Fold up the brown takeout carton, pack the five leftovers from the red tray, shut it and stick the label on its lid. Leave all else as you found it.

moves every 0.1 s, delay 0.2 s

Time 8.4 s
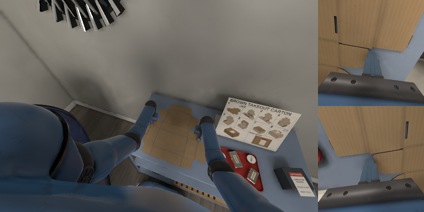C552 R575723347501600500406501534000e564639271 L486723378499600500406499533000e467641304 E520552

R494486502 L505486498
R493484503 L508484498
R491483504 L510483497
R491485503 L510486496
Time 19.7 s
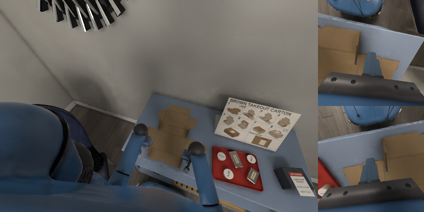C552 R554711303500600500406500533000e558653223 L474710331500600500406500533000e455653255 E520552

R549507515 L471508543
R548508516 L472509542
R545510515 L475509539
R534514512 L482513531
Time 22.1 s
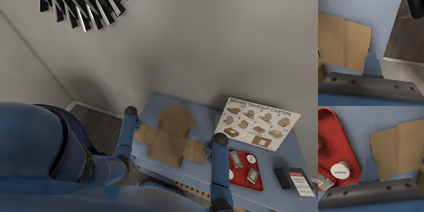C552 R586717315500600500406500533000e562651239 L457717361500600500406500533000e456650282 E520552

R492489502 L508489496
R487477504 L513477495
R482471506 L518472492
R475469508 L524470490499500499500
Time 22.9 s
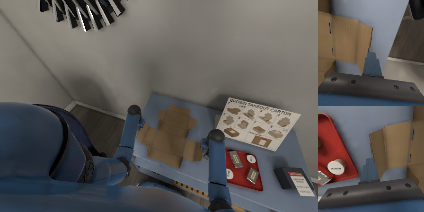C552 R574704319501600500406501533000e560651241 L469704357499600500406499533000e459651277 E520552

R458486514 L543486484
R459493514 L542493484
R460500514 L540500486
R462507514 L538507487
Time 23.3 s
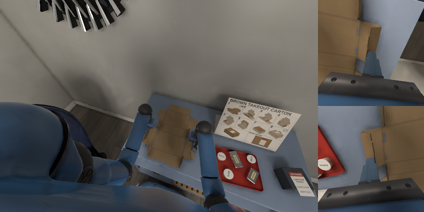C552 R555696326501600500406501533000e556650248 L488696350499600500406499533000e462651275 E520552

R466511512 L534511488
R480508507 L520508493
R496502501 L504502498
R512494496 L488495504
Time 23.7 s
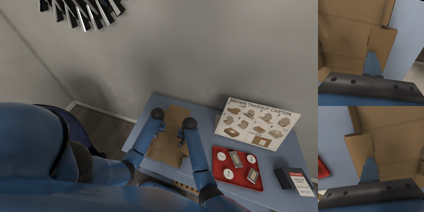C552 R540700331501600500406501533000e553648253 L503699344499600500406499533000e465651275 E520552

R523489492 L476489508
R528488490 L472487510
R531489489 L470489511
R538495486 L463495514
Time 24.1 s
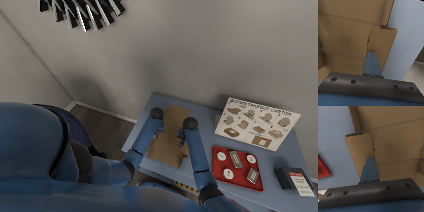C552 R546697329500600501406500533000e555649250 L497696347500600500406500533000e463651276 E520552

R544499484 L456499516501500500500
R543491485504500498500 L458491515505500499500
R536482488508500497500 L465482512508500498500
R521485492506500497500 L479485507506500499500
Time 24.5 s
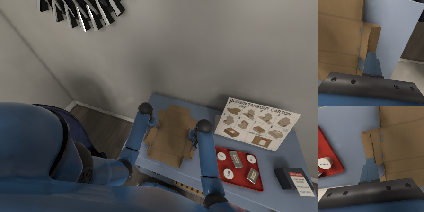C552 R565693322500600503406499533000e559651242 L477692353502600503406501533000e460651275 E520552

hold
hold
R500501501
L500500501500500500500
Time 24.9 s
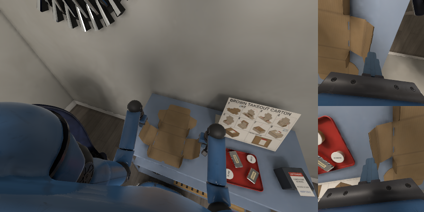C552 R571689321503600509406500533000e560651240 L472689356503600508406500533000e459652275 E520552

hold
R497500493501496499500 L503500495501504500510
R491500484502489498500 L509500487502511501500
R486500478503485497500 L513500482503516501519
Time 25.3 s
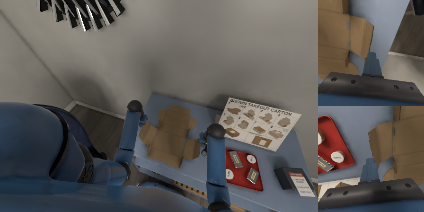C552 R570689320503600508405500532000e559652237 L472689355503600508406500534000e458652273 E520552

R485500476503484497500 L514501480503517501500
R485501476502484497500 L514502481502517501529
R485501478503484496500 L515503483502517501500
R485502478503484496500 L515504483502517501515
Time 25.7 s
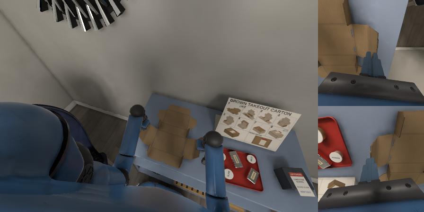C552 R564690310505599514400504507000e558653225 L479689347504599512419496558026e458653266 E520552

R485502478502484497500 L515505481500517501500
R486504480501484497500 L516507480499518502511
R487507484500484498500 L516508480499518502500
R487509487499484498500 L516509481499517502512
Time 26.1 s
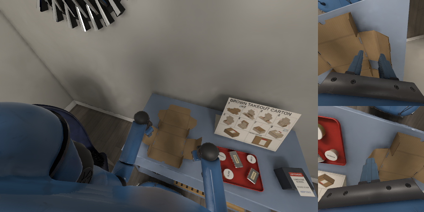C552 R558690301507598519401509486000e558652211 L485691340504599512434494575048e456653259 E520552

R488511488498484498500 L516510482498517502500
R488512489497484498500 L516510482498517502512
R488512489497484498500 L516510481498517501500
R488512489497484498500 L516510481498517501512
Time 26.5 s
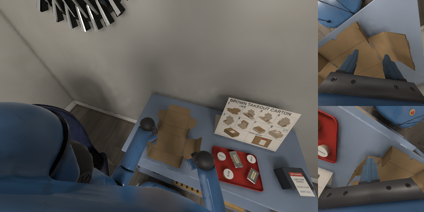C552 R552695295506598518408512462000e560651206 L492696331503600509457494590071e454653256 E520552

R488512489497483498500 L516510482499517502500
R488512490498483498500 L515511483499517502506
R488513491498484498500 L515514484497517502500
R488513493497484499500 L515518485496517501500
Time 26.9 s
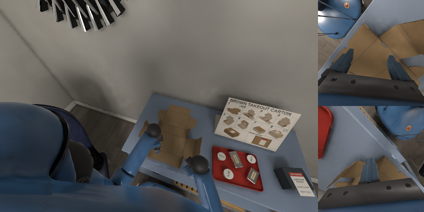C552 R547700290505599515422513439000e563650204 L499700323502600506483494598094e452652255 E520552

R488513496497484499500 L514521487496517501500
R487514499497484499500 L513522489496517501500
R486514501497484499500 L513523490495516501500
R486514503497484500500 L511523490495515501500
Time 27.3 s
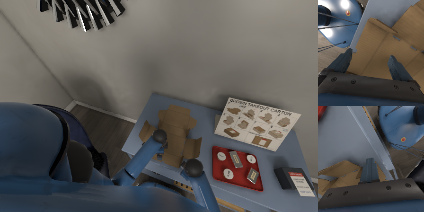C552 R542706288504599512440512421000e564651205 L506709317500600500509500600094e453653257 E520552

R487515504496484500500 L510521491496514501500
R490512506497486500500 L507519493497510500500
R495508509498491500500 L503516497499504500500
R499504509499495500500 L500512498
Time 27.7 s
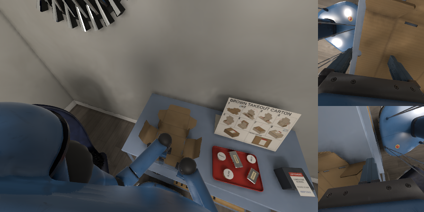C552 R536713289502600508461508408000e563652210 L510719313498600494531507595094e456653260 E520552

R500501506 L499511497
R501500505 L498512496
R503499506 L498512497
R504495507 L498511497
